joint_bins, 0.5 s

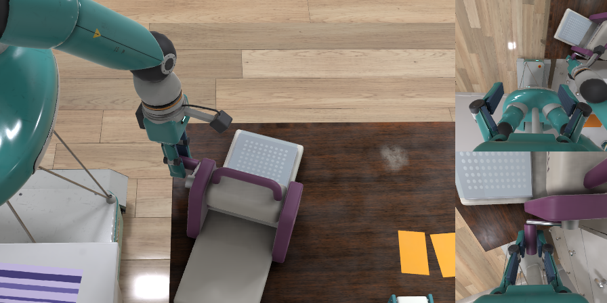R joints -12 31 118 -50 39 70, 467 -168 62, 14 -13 -98, -31 -95 8, 19. L joints -32 34 57 -17 100 31, 485 49 358, 0 0 -100, 0 -100 0, 96. Torso joints 457. Camera 511 -759 951, 3 57 -82, 100 -3 2

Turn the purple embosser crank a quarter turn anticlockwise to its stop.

137 137 135 97 134 148 43 128 128 128 128 128 128 255 128
